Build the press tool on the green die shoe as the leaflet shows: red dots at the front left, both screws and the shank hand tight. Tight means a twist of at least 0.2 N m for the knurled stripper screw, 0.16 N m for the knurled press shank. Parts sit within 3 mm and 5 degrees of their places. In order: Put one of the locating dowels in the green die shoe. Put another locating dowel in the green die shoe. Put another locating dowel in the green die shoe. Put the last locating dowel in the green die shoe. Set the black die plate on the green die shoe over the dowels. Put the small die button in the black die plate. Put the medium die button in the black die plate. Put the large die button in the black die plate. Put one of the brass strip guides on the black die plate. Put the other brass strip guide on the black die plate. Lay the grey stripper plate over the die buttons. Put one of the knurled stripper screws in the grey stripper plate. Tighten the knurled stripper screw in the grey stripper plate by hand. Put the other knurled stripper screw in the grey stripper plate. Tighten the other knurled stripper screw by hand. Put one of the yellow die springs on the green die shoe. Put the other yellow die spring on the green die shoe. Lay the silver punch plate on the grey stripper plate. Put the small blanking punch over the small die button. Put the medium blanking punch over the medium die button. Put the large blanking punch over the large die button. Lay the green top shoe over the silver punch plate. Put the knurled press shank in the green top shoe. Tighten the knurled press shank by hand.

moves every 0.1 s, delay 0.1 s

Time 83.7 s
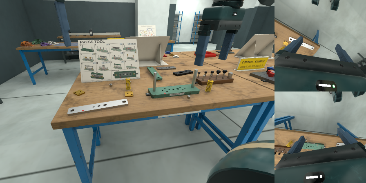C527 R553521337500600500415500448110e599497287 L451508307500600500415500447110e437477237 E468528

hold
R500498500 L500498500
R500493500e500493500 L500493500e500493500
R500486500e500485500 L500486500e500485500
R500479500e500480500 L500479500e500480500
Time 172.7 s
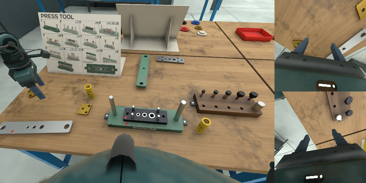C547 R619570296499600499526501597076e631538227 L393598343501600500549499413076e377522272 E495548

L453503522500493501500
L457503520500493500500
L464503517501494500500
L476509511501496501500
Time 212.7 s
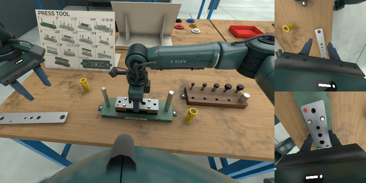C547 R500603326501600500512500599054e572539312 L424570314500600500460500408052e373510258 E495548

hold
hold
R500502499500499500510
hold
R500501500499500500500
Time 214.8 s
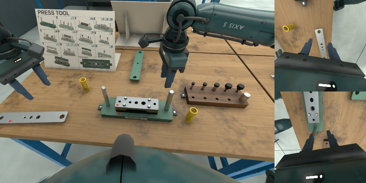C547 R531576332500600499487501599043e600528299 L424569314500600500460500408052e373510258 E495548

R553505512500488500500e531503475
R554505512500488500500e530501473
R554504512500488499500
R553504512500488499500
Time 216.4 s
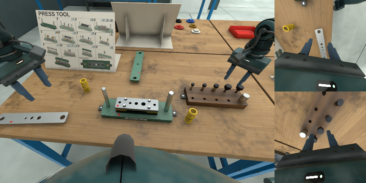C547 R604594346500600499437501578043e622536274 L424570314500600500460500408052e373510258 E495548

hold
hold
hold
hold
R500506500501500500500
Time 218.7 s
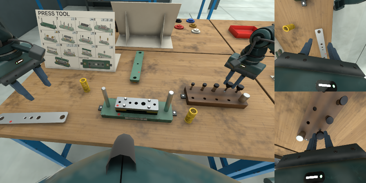C547 R604595346500600500438500578024e622535274 L424570314500600500460500408052e373510258 E495548

R497459499500499500500
R492458498500497500500
R478468497500492500500
R464482494499487500500
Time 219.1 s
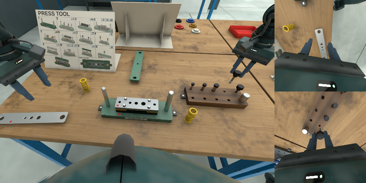C547 R599579345500600500433500574024e622531275 L424570314500600500460500408052e373510258 E495548

R455493492499483500500
R451498491500481500500
R449500491500481500500e489496516
R449500491500481500500
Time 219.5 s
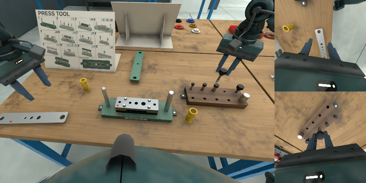C547 R578577342500600500416500554024e618531281 L424570314500600500460500408052e373510258 E495548

R449500491500481501500
R449500491500481501500
R450500492500482500500
R449500492500481500500
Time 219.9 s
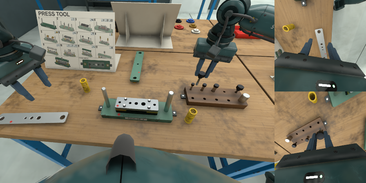C547 R556577339500600500404500528024e611530290 L424570314500600500460500408052e373510258 E495548

R449500491499481500500e474497524
R449499491499481500500e471495524
R450499491500481501500e468495523
R450500491500481501500
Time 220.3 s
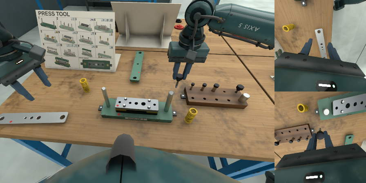C547 R534577336501600499400501500024e598528300 L424570314500600500460500408052e373510258 E495548

R450500491500481500500
R449499491500481500500
R449500491500481500500
R450500492500482501500
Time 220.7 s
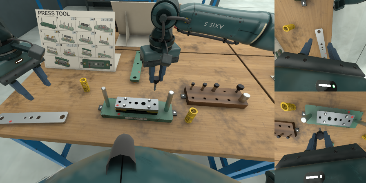C547 R515576333501600499403501475024e586528307 L424570314500600500460500408052e373510258 E495548

R450500491500482501500
R450500491500481501500
R454499492501483500500
R460501493501485500500
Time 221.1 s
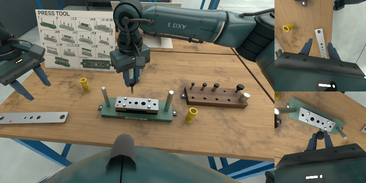C547 R491576330501600500415501447024e562528314 L424570314500600500460500408052e373510258 E495548

R472507495500489500500
R484515497500494501500
R494517499500498501500
R498516500
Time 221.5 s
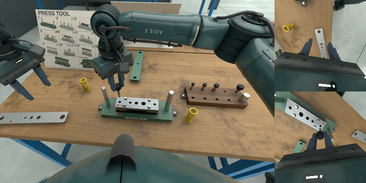C547 R483582328501600500422501438024e555530314 L424570314500600500460500408052e373510258 E495548

R500509500
hold
hold
hold
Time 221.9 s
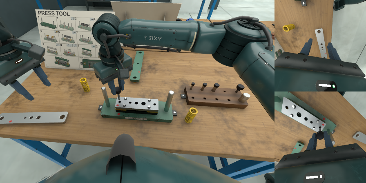C547 R482584329501600500422500438024e555531314 L424570314500600500460500408052e373510258 E495548

hold
R500503500
R500507500
R501509500
R501509500
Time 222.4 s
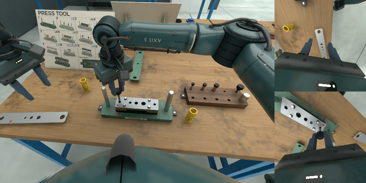C547 R483586328501600500422501438024e555532314 L424570314500600500460500408052e373510258 E495548

R500508500
R499507500
hold
R500501500
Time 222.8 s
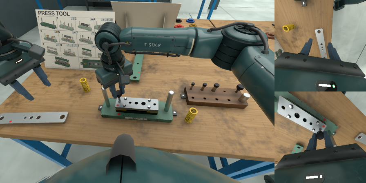C547 R483589329501600500422501438024e555534314 L424570314500600500460500408052e373510258 E495548

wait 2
R500504500
R500509500
R500514500
R500516500
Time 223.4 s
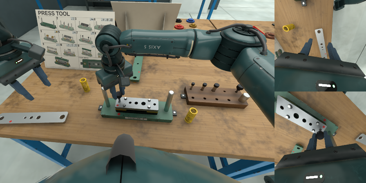C547 R483592329501600500422501438024e555536314 L424570314500600500460500408052e373510258 E495548

R500514500
R500509500
R500504500
hold
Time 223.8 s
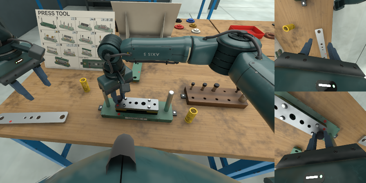C547 R483597329501600500422500438024e555538314 L424570314500600500460500408052e373510258 E495548

hold
R501502500500520500500
R501502500500541500500
R501502500500551499500
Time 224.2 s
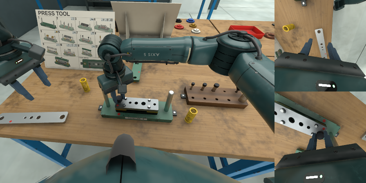C547 R483597329501600500407501463024e555538314 L424570314500600500460500408052e373510258 E495548

R501502500500555499500
R501502500500557500500
R501502500500557500500
R501502500499557500500
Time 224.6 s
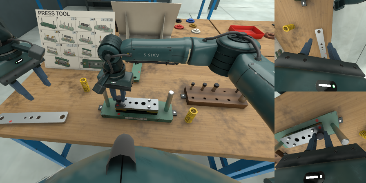C547 R483597329501600500405501532024e555539314 L424570314500600500460500408052e373510258 E495548

R501502500499557500500
R500502500500556500500
R500502500500556500500
R500502500499556500500
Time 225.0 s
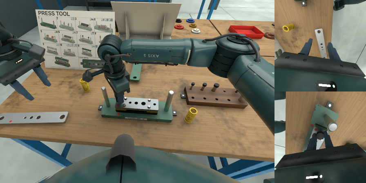C547 R483597329501600500470500595024e555540314 L424570314500600500460500408052e373510258 E495548

R500502501499557500500
R500502501499557500500e499500500
R500502501500557500500
R500501501500557500500
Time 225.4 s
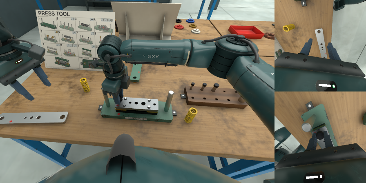C547 R483597329501600500550499586024e555540314 L424570314500600500460500408052e373510258 E495548

R500501501500557500500
R500501501500557500500
R500501501500557500500
R500501501500557501500
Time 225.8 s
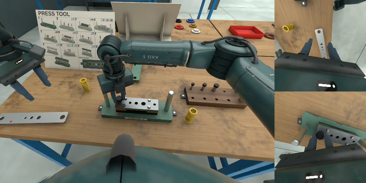C547 R483597328502600500595499531024e555541314 L424570314500600500460500408052e373510258 E495548

R501501501500557501500
R501501501500557500500
R501501502500557500500
R501501502500557501500
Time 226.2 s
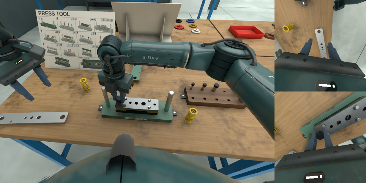C547 R483597328501600500587499450024e555543314 L424570314500600500460500408052e373510258 E495548

R501501501500556501500
R501501501500552500500
R501501501500545500500
R501501501500527500500
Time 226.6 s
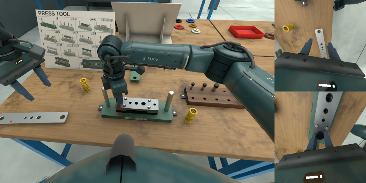C547 R483598328501600500519500402024e555545314 L424570314500600500460500408052e373510258 E495548

R501501501500510500500
hold
hold
R501501501500500500510
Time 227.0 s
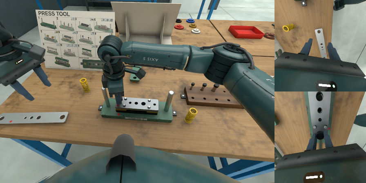C547 R483598328501600500510500400024e555545314 L424570314500600500460500408052e373510258 E495548

R501501501500500500507
hold
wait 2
R500499500
R500499500500496500500
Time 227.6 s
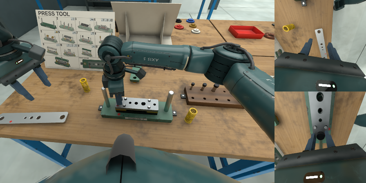C547 R483598329501600500510500400031e555545313 L424570314500600500460500408052e373510258 E495548

R500499500500477500500
R500500500500456500500
R500500500500446500500
R500500500500445500500
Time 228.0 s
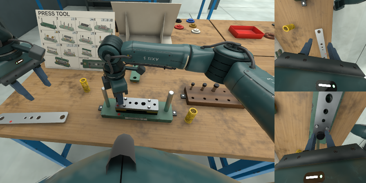C547 R483598329501600500542499409031e555545314 L424570314500600500460500408052e373510258 E495548

R500500500500444500500
R500500500500444500500
R500500500500444500500
R500500500501444501500
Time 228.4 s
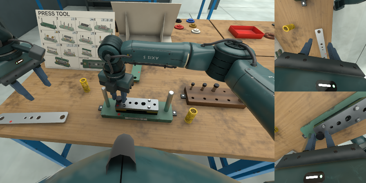C547 R483597329501600499598499480031e555542314 L424570314500600500460500408052e373510258 E495548

R500500500501444501500
R500500500500444500500
R500500500500444499500
R500500500500444500500
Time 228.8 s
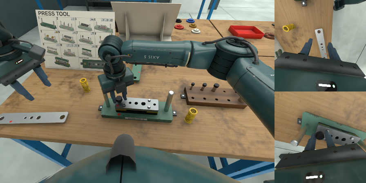C547 R483597329501600500581499559031e555541314 L424570314500600500460500408052e373510258 E495548

R500500500500444500500
R500500500500445500500
R500500500500444500500
R500500500500444500500
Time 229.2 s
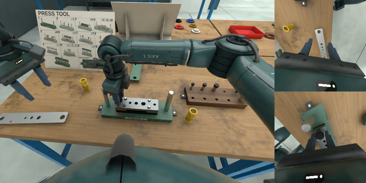C547 R483597329501600500511500599031e555540314 L424570314500600500460500408052e373510258 E495548

R500500500500444500500
R500500500500444500500
R500500500500444500500
R500500500500444500500
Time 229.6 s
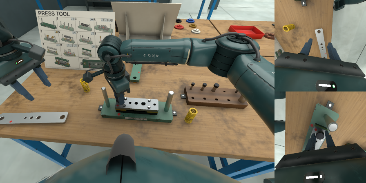C547 R483597329501600500442501581031e555539314 L424570314500600500460500408052e373510258 E495548

R500500500500443500500
R500500500500444500500
R500500500500445500500
R500500500500445500500
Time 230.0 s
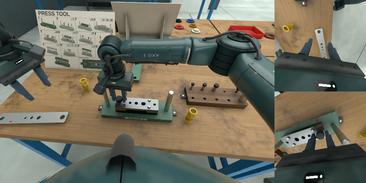C547 R483597329501600500400501501031e555538314 L424570314500600500460500408052e373510258 E495548

R500500500500444500500
R500500500500448500500
R500500500500467500500
R500500500500488500500
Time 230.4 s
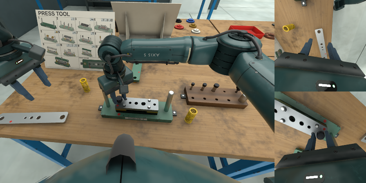C547 R483597329501600500428501431031e555538314 L424570314500600500460500408052e373510258 E495548

hold
hold
R500500500500500500469
hold
hold
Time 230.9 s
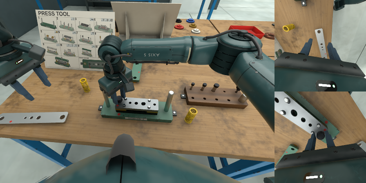C547 R483597329501600500431501428030e555538314 L424570314500600500460500408052e373510258 E495548

hold
R501500501500504500500
R501500501500523500500
R501500501500544499500
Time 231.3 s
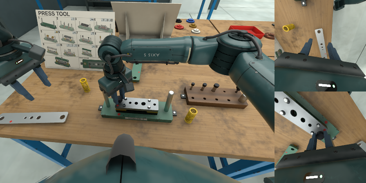C547 R483597329501600500427500432024e555538314 L424570314500600500460500408052e373510258 E495548

R501500501500555499500
R501500501500557500500
R501500501500556500500
R501500501500557500500
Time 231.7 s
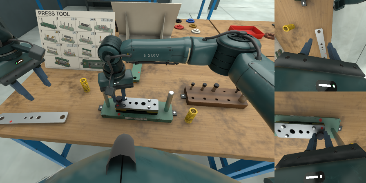C547 R483597329501600500400501504024e555539314 L424570314500600500460500408052e373510258 E495548

R501500501500557500500
R501500501500557500500
R501500501500557500500
R501500501499557500500
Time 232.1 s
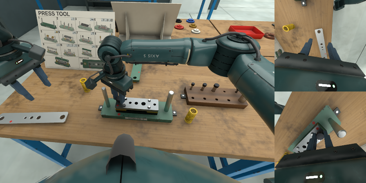C547 R483598329501600500428500570024e555539314 L424570314500600500460500408052e373510258 E495548

R501500501499556500500
R501499501500557500500
R501499501500557500500
R501499501500557500500
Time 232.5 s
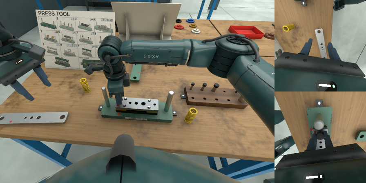C547 R483598329501600500514500599024e555540314 L424570314500600500460500408052e373510258 E495548

R501499501500557500500
R501499501499557500500
R501499501499557500500
R501499501500557500500
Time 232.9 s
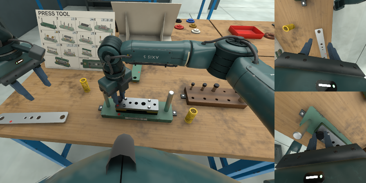C547 R483598329501600500582499557024e555542314 L424570314500600500460500408052e373510258 E495548

R501499501500557500500
R501499501500557500500
R501499501500557500500
R501499501500557500500
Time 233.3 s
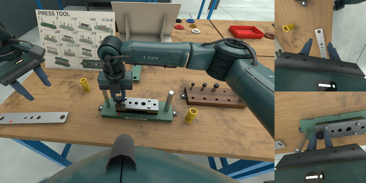C547 R483598329501600500597499477024e555543314 L424570314500600500460500408052e373510258 E495548

R501499501500557500500
R501499501500557501500
R501499501500557501500
R500498501500553500500
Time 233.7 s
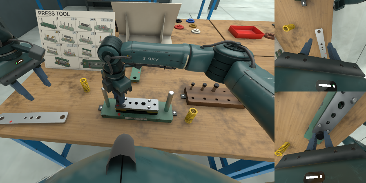C547 R483598328501600500548499412024e555545313 L424570314500600500460500408052e373510258 E495548

R500498501500533500500
R500498501500513500500
hold
hold
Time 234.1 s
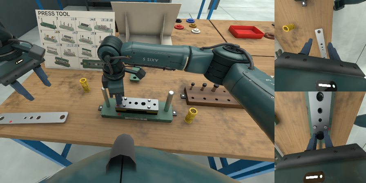C547 R483598328501600500510500400024e555546313 L424570314500600500460500408052e373510258 E495548

R501498501500500500510
R501498501500500500507
hold
hold
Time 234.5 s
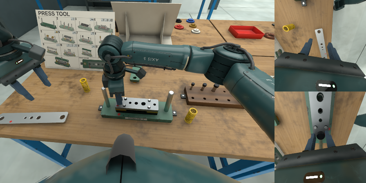C547 R483597329501600500510500400031e555546313 L424570314500600500460500408052e373510258 E495548

R499501500500496500500
R499501500500477500500
R500500500500456500500
R500500500500446500500
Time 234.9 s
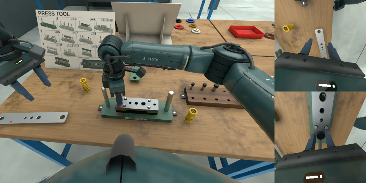C547 R483598329501600500532500405031e555545313 L424570314500600500460500408052e373510258 E495548

R500500500500444500500
R500500500500444500500
R500500500500444500500
R500500500500444500500
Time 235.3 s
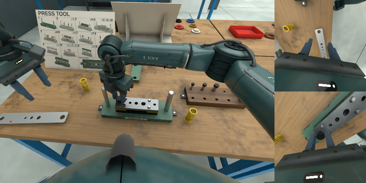C547 R483598329501600500592499460031e555543314 L424570314500600500460500408052e373510258 E495548

R500500500500445500500
R500500500500445501500
R500500500500444501500
R500500500500443500500
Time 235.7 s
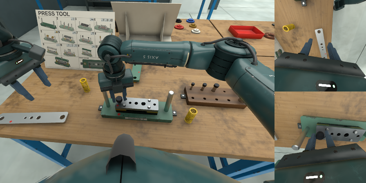C547 R483598329501600500591499540031e555542314 L424570314500600500460500408052e373510258 E495548

R500500499501443500500
R500500500501444500500
R501500500500445500500
R500500500500444500500
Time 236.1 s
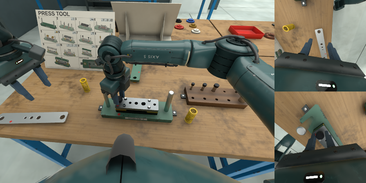C547 R483597329501600500531499595031e555540314 L424570314500600500460500408052e373510258 E495548

R500500500500444500500
R500500500500444500500
R500500500500444500500
R500500500500445500500
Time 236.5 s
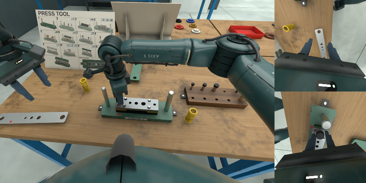C547 R483598329501600500459500591031e555540314 L424570314500600500460500408052e373510258 E495548

R500499500500444500500
R500500500500444500500
R500500500500444500500
R500500500500444500500
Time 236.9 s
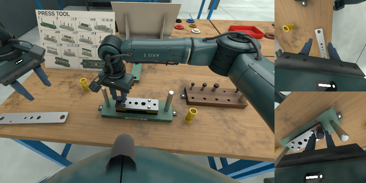C547 R483597329501600500402501522031e555538314 L424570314500600500460500408052e373510258 E495548

R500500500500444500500
R500500500500444500500
R500500500500448500500
R500500500500467500500
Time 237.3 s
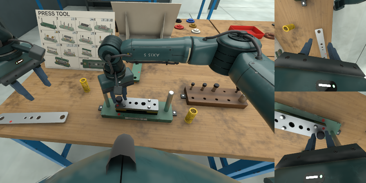C547 R483597329501600500418501443031e555538314 L424570314500600500460500408052e373510258 E495548

hold
hold
hold
R500500500500500500469
hold
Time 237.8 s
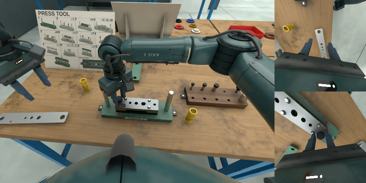C547 R483597329501600500431500428031e555538314 L424570314500600500460500408052e373510258 E495548

hold
hold
hold
hold
R500500501500513500500
